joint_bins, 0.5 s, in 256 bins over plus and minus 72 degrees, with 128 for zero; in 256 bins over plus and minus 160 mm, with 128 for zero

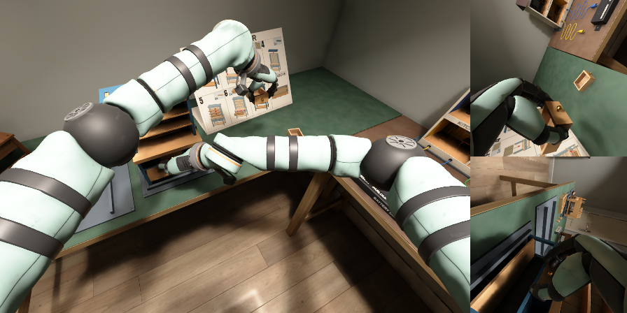R joints 87 27 -79 91 -137 29 140, 537 154 97, 72 33 -61, -42 91 -1, 39, tips 13 14 104, 17 65 105, 3 65 105. L joints 99 16 -53 43 94 -68 -12, 690 -79 205, 31 7 -95, -34 94 -4, 39, tips 13 -12 104, 17 -64 106, 4 -64 105. Torso joints 187. Base. Camera 184 -1 522, 66 -1 -75, -1 -100 0

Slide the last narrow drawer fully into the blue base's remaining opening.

140 153 118 151 161 134 118 174 128 121 129 128 136 128 128 135 128 120 157 119 188 106 128 165 77 128 128 128 128 128 128 129 129 127 128 128 128 128
